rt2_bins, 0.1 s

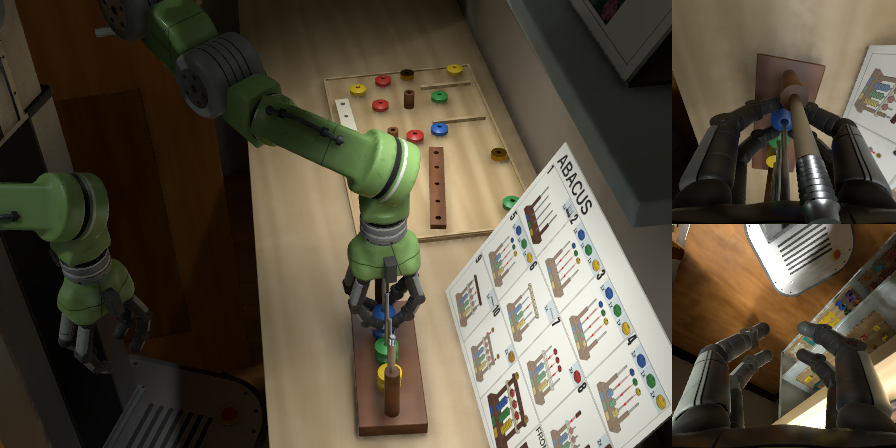R 168 -186 64, 0 0 -100, 46 89 0, 30, tips 18 -23 146, 18 23 147, -18 23 147, -18 -23 147. L 509 -34 71, 0 0 -100, 89 45 0, 8, tips 20 11 145, 18 -13 145, -18 -12 145, -18 13 146. Base. Camera 721 -854 982, -24 71 -66, 96 29 -4

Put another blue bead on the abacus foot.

0 128 128 128 128 128 128 194 128 128 128 128 128 128 128 128 128 128 128 128 128 128 139 128 128 128 228 127 130 128 128 127 128 128 126 128 128 128 128 128 128 128
